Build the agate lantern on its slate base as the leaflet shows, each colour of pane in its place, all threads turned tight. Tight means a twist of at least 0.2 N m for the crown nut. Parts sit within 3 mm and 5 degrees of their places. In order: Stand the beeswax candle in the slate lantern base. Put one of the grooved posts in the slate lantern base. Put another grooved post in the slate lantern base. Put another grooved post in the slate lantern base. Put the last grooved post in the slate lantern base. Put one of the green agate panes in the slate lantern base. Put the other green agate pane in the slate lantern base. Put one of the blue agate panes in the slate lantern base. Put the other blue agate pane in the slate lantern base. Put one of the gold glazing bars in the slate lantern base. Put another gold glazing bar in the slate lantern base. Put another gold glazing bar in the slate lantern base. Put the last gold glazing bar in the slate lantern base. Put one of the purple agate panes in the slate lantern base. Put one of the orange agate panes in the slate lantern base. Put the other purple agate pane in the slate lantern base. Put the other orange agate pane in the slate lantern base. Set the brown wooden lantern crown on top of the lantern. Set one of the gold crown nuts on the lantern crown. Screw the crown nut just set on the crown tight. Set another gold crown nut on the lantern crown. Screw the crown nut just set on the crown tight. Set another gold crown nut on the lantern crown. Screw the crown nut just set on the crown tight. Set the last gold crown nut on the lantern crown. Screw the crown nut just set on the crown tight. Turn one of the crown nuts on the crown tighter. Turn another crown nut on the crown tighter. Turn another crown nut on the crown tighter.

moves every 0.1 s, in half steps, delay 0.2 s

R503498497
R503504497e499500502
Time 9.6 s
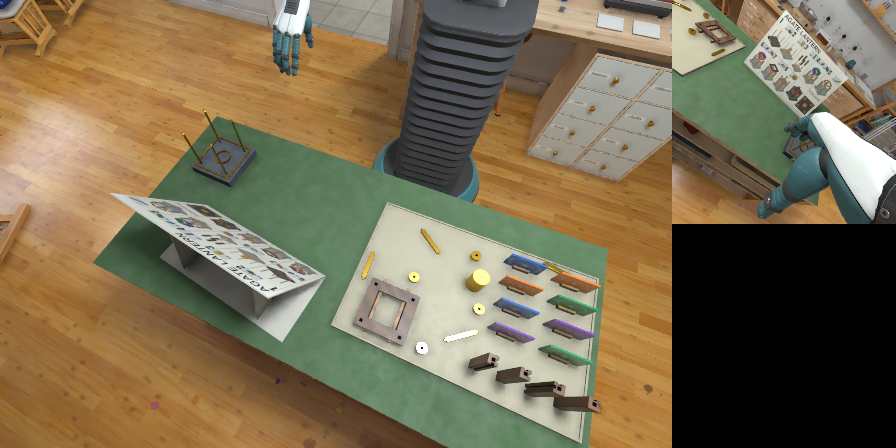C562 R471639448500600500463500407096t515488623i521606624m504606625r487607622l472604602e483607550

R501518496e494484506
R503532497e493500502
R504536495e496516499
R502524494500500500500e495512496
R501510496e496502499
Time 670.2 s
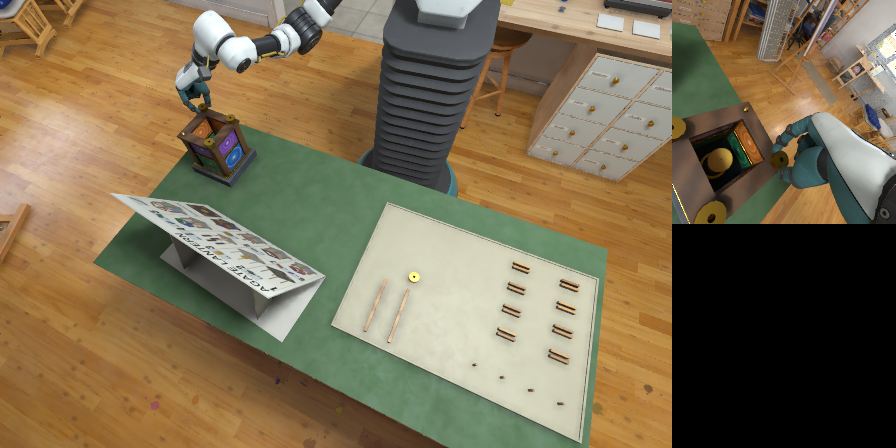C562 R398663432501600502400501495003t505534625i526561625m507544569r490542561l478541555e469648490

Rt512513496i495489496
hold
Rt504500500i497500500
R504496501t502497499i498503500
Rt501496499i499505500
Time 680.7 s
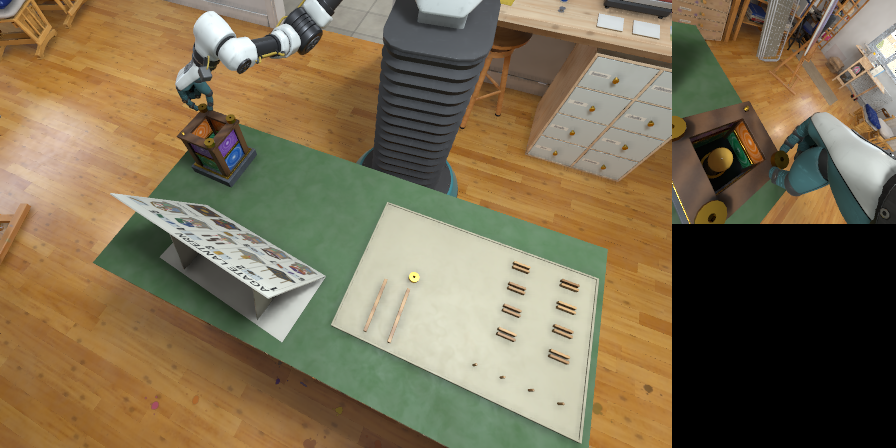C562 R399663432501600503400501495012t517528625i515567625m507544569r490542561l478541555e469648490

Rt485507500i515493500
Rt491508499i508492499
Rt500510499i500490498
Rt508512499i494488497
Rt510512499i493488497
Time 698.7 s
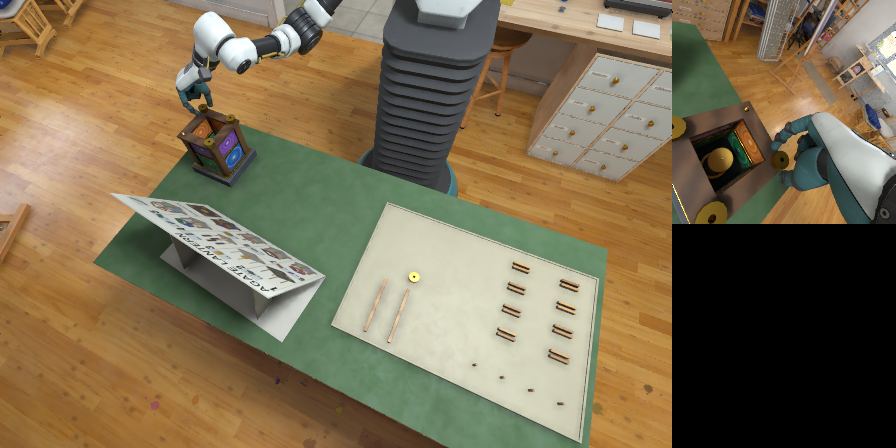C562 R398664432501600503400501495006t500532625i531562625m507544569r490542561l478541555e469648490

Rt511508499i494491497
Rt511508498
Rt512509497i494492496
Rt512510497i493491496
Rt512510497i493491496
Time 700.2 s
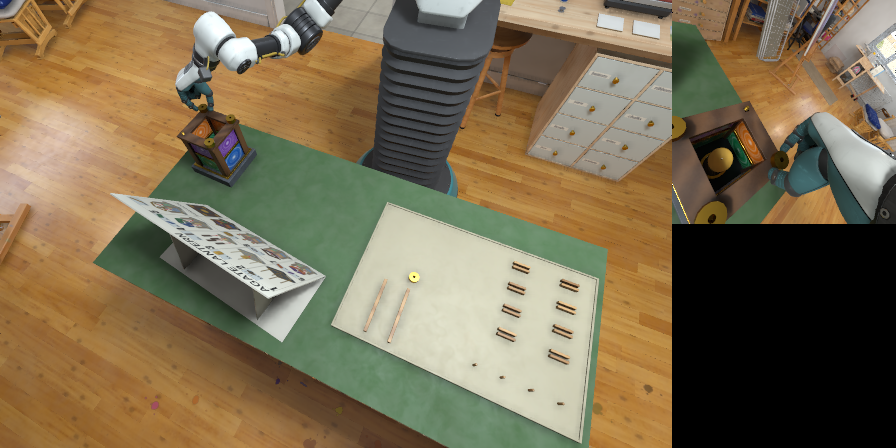C562 R398664432501600503400501495015t517527625i515569625m507544569r490542561l478541555e469648490

Rt491508499i508492499
Rt501510499i501491499
Rt508513498i494488497
Rt510512498i493488496
Rt511508499i495491497
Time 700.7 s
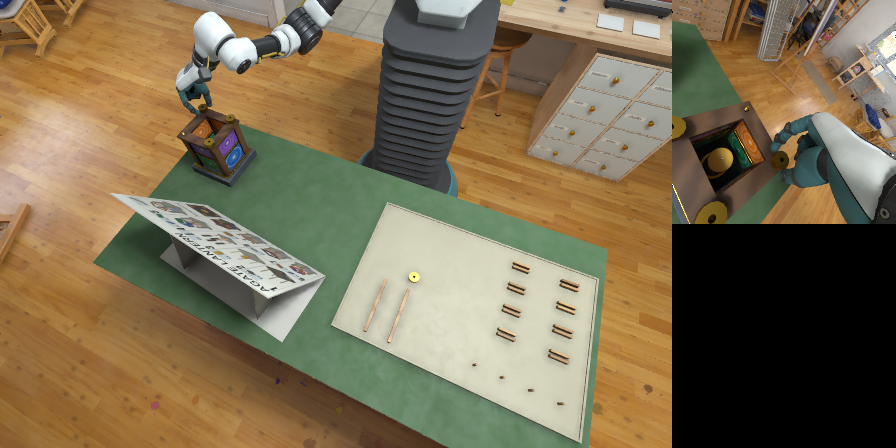C562 R398664432501600503400501495003t501534625i530560625m507544569r490542561l478541555e469648490

Rt511508499i495491497
Rt512508498i495492496
Rt512509497i493492496
Rt513510497i493491496
Rt513511496i494490496
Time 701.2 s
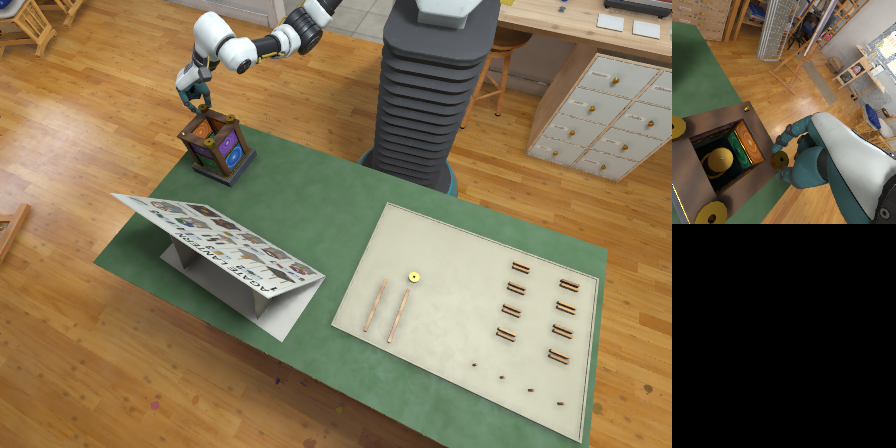C562 R398663432501600502400501495003t504534625i527560625m507544569r490542561l478541555e469648490

Rt512512496i495489496
Rt510514496
Rt508514496i498488497
Rt504499499i498502500
Rt502496499i498505500
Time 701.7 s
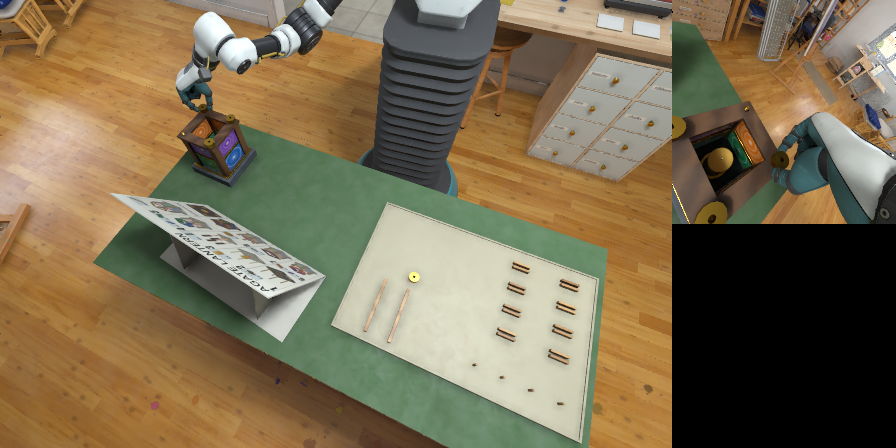C562 R398664432501600503400501495009t514530625i517564625m507544569r490542561l478541555e469648490

Rt500496500
Rt493498500i505502500
Rt487501500i512498500
Rt484506500i515494500
Rt488508500i511493500
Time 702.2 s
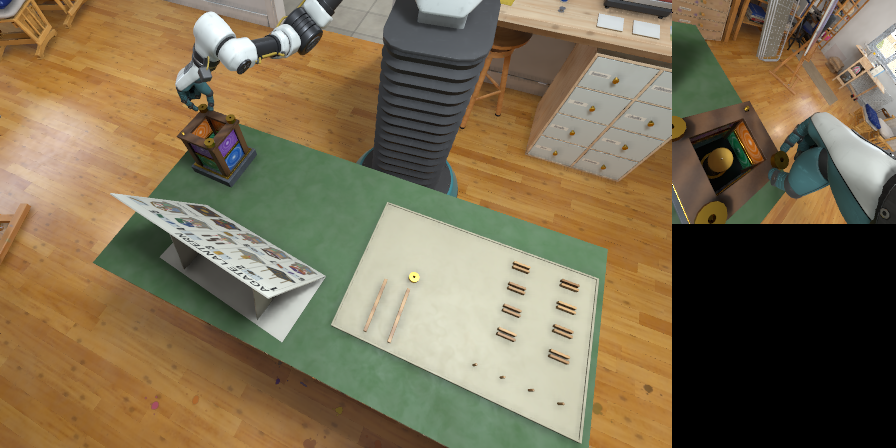C562 R398664432501600503400501495015t516526624i516569625m507544569r490542561l478541555e469648490

Rt497509500i504492499
Rt505512499i496489498
Rt510513498i493487496
Rt511508499i494491497
Rt511508499
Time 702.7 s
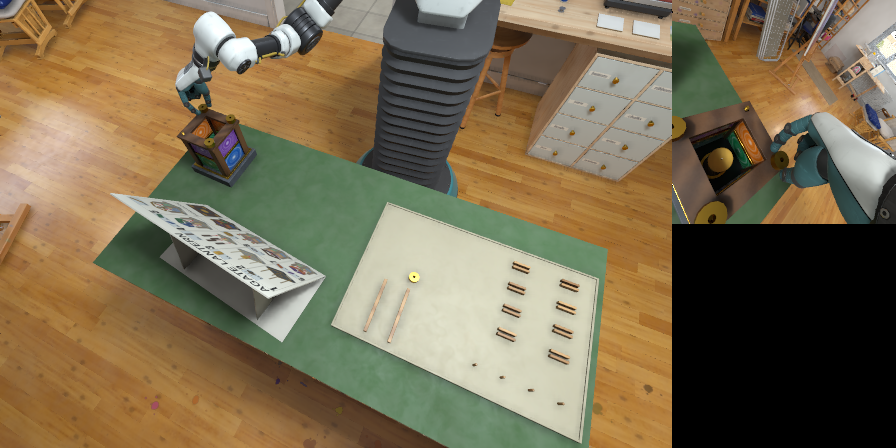C562 R398664432501600503400501495001t502535625i530559625m507544569r490542561l478541555e469648490

Rt511508499i495492497
Rt512509498i494492497
Rt512509497i493491496
Rt513510496i493490496
Rt512512496i494489496
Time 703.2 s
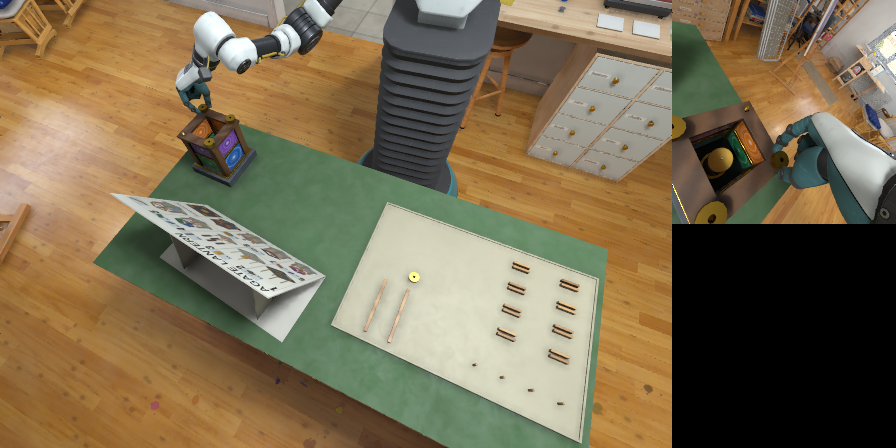C562 R398663432501600502400501495004t505534625i526561625m507544569r490542561l478541555e469648490

Rt511513496i496488496
Rt509514496
Rt504500500i498501500
Rt503497500i499504500
Rt501496500i499505500
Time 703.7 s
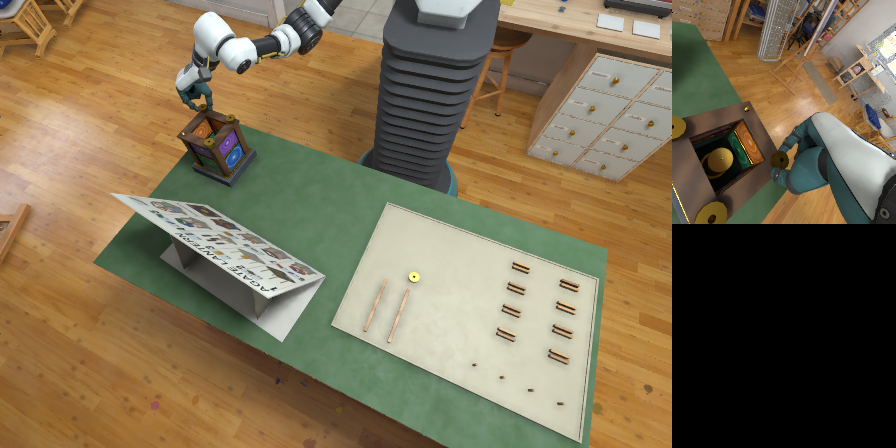C562 R398664432501600503400501495009t515530625i516564625m507544569r490542561l478541555e469648490

Rt497497499i503503499
Rt489500500i509500500
Rt485504500i514496500
Rt485507500i513493500
Rt493509499i507492499
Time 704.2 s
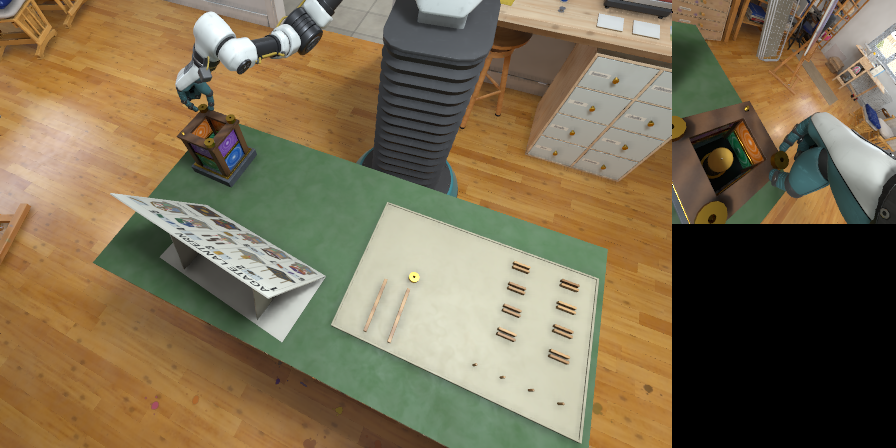C562 R398664432501600503400501495015t514526625i519569625m507544569r490542561l478541555e469648490

Rt502511499i499490498
Rt509513498i494488497
Rt512509500i494490498
Rt511508499
Rt511508499i494492497
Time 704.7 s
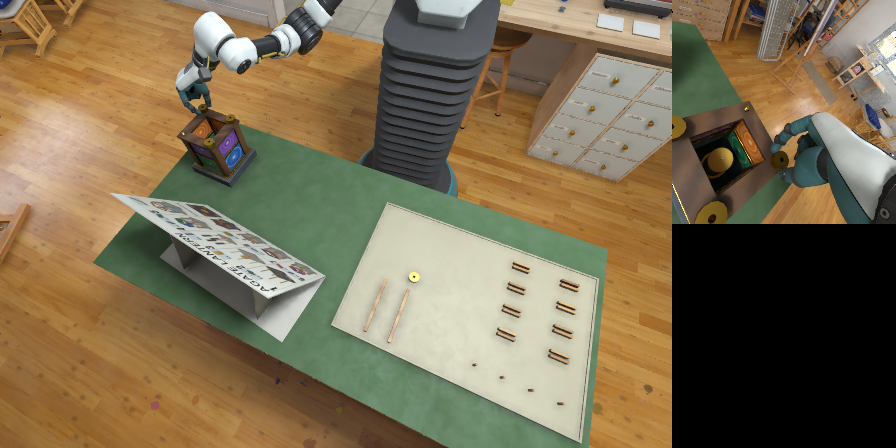C562 R398664432501600503400501495001t502536625i529559624m507544569r490542561l478541555e469648490

R504498501t511508498
Rt512509497i493491496
Rt512510497i493491496
Rt512511496i493490496
Rt512512496i495489496
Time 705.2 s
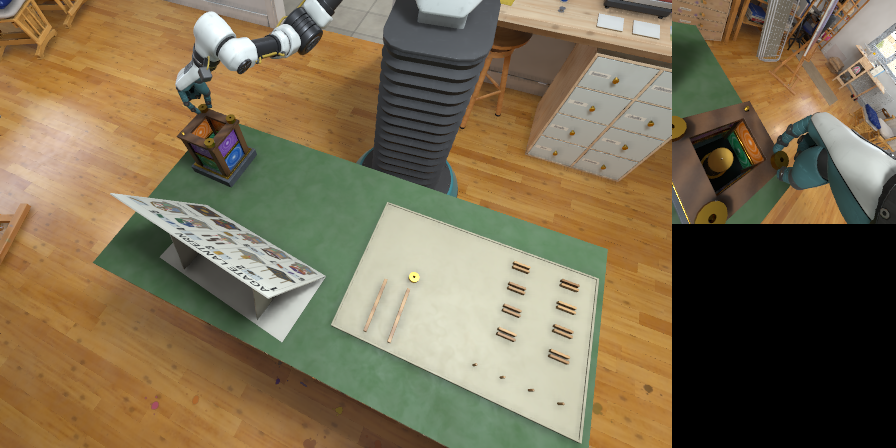C562 R399663432500600502400501495005t506533625i525562625m507544569r490542561l478541555e469648490

hold
Rt505500500i497500500
Rt503498500i498502500
Rt501496500i498504500
R502496501t499496499i501503499
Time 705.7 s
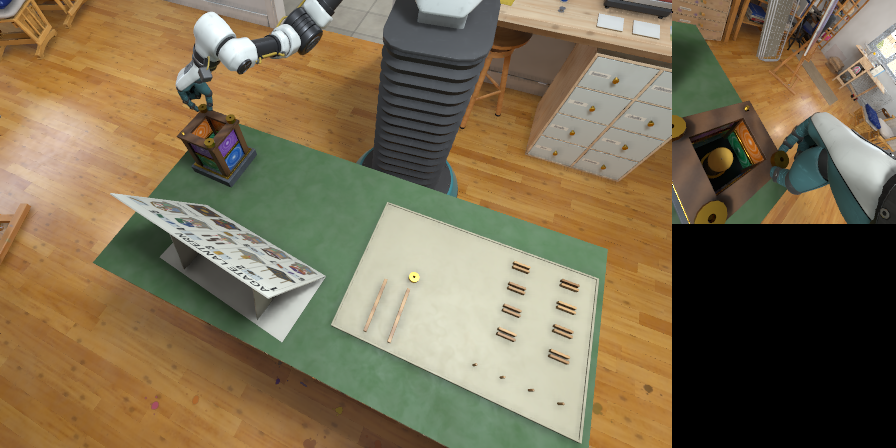C562 R399664432501600503400501495009t516530625i516565625m507544569r490542561l478541555e469648490

Rt492498499i507502499
Rt486502500i513498500
Rt484507500i514494500
Rt490508500i510492500
Rt499510500i502491499
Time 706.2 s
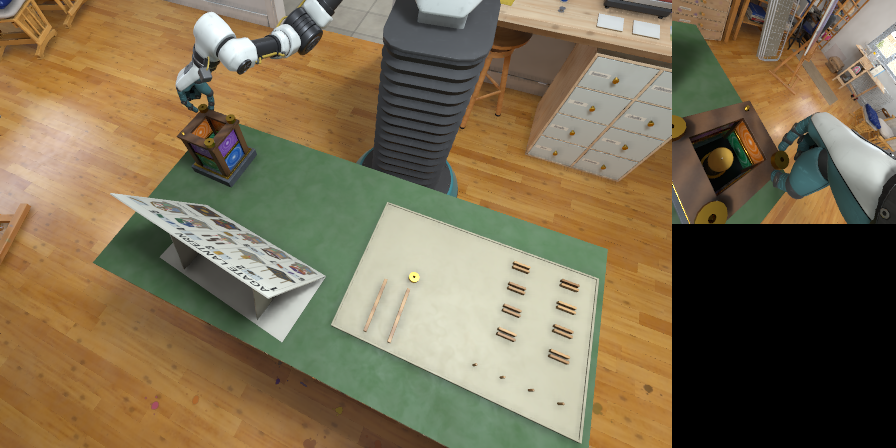C562 R398664432501600503400501495015t510526624i522569625m507544569r490542561l478541555e469648490

Rt507512499i495488498
Rt510513498i493487496
Rt511508499i494491497
hold
Rt511508498i494492496
